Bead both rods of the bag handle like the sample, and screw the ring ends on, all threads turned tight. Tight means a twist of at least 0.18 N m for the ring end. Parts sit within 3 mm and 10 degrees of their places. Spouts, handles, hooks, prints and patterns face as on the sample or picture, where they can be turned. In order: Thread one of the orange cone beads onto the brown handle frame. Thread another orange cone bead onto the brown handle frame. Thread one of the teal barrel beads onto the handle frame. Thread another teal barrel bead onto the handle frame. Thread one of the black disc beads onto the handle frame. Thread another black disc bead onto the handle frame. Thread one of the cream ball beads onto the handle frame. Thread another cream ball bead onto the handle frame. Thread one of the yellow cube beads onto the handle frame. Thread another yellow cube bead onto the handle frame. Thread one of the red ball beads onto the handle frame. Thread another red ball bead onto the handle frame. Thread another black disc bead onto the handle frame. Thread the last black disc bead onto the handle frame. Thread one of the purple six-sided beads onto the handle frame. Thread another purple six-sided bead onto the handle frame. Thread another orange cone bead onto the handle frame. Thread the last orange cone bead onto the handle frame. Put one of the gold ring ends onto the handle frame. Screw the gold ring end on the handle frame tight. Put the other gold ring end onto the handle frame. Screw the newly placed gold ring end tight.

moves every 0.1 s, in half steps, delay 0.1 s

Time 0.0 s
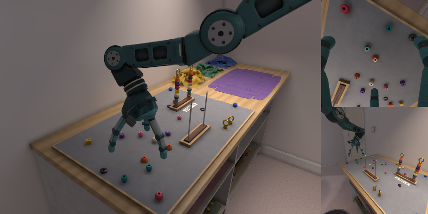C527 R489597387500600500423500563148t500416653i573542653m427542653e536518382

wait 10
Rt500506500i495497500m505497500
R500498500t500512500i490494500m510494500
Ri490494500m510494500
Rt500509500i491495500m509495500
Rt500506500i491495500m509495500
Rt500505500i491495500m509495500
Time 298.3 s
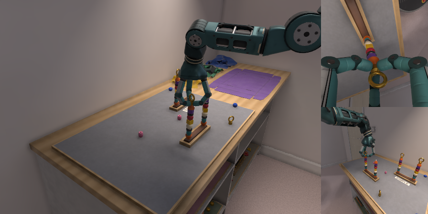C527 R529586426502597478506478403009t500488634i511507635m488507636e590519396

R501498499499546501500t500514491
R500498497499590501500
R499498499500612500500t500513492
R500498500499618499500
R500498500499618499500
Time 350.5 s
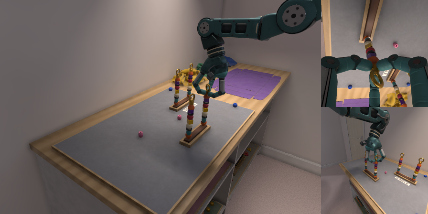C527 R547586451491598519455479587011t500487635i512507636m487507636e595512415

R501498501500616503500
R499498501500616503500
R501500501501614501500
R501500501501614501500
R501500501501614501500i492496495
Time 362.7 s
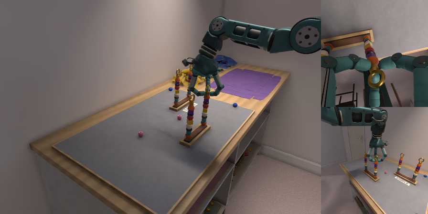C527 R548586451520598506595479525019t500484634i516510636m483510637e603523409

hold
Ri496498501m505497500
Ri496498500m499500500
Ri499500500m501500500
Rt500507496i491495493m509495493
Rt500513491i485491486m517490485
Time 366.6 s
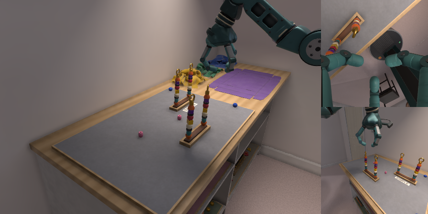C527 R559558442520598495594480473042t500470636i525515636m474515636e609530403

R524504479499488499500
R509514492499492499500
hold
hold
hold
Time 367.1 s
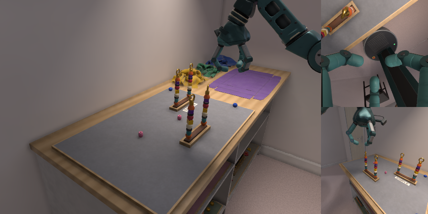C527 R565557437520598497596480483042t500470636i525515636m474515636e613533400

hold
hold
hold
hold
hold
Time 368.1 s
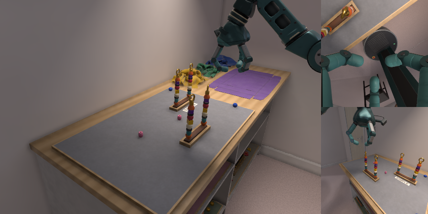C527 R565557437520598497596479483042t500470636i525515636m474515636e613533400

done
